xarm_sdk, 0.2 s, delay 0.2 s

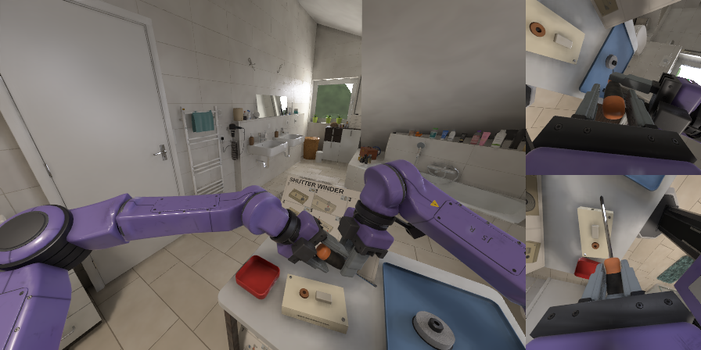R 471 -94 248, -6 24 -97, -97 -26 0, 29. L 461 -61 270, 20 -76 -62, 15 -60 78, 47. Base. Camera 141 21 588, 90 21 -38, 23 -97 0
right.set_servo_cartesian([470.7, -94.1, 248.0, -179.7, 14.2, -74.9])
right.set_gripper_position(262)
left.set_servo_cartesian([460.9, -61.5, 269.5, 128.3, -0.1, 14.5])
left.set_gripper_position(426)
base.move(0.0, 0.0, 0.0)

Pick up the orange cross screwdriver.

right.set_servo_cartesian([469.4, -92.2, 249.5, -179.8, 13.9, -75.0])
right.set_gripper_position(172)
left.set_servo_cartesian([460.7, -63.6, 267.9, 128.8, -0.1, 14.7])
left.set_gripper_position(123)
base.move(0.2, 0.0, 0.0)
